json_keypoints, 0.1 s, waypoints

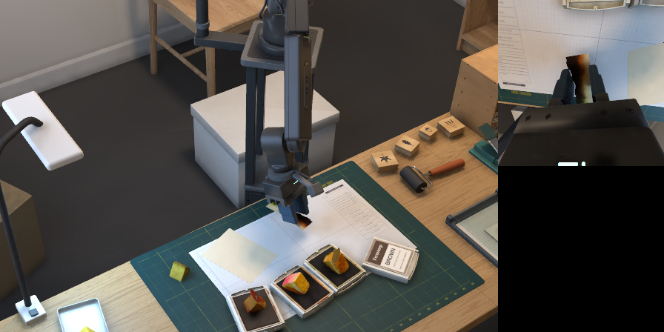R 507 114 814, 17 29 -94, 87 -49 0, 28. Camera 1789 246 2117, -73 -13 -67, -19 98 1
{"arm": {"points": [487.3, 79.2, 926.8, 486.3, 126.2, 813.8, 528.4, 102.4, 813.9]}}

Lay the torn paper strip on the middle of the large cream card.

{"arm": {"points": [492.1, 75.6, 928.8, 491.4, 122.4, 815.8, 532.9, 99.0, 815.8]}}
